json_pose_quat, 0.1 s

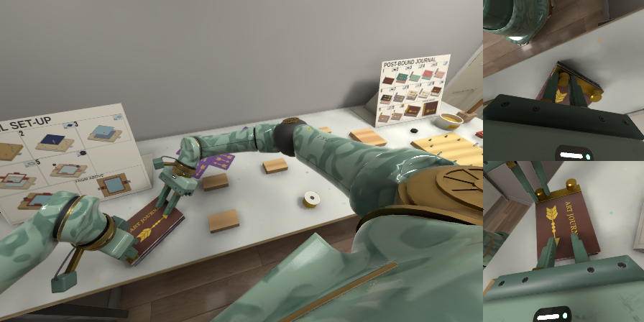R 479 6 42, -24 74 -63, 95 31 0, 30. L 403 123 48, 1 0 -100, 81 59 1, 21. Base. Head -34 47. Camera 125 -45 538, 56 -38 -73, -57 -83 0
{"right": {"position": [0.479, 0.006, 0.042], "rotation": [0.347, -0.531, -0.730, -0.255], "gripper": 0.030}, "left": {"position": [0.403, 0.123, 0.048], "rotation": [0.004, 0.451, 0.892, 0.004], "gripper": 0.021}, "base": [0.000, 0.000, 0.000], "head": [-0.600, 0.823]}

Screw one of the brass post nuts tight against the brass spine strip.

{"right": {"position": [0.478, 0.006, 0.030], "rotation": [0.341, -0.534, -0.734, -0.247]}, "left": {"position": [0.404, 0.124, 0.047], "rotation": [0.001, 0.644, 0.765, 0.007], "gripper": 0.015}}
